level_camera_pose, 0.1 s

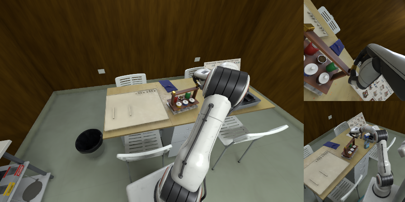R 375 578 803, 18 92 35, -42 -25 87, 9, tips 25 44 155, 25 86 157, 9 64 90, -14 60 80, -31 60 72. Base. Head -24 43. Camera 794, 0 69 72, 100 0 0
R594644451518592535458475587009t500500500i500500500m500500500r500500500l500500500 B500500500 E500500

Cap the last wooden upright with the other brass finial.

R594644451518592535458475587000t501521490i504480490m500500499l501500500
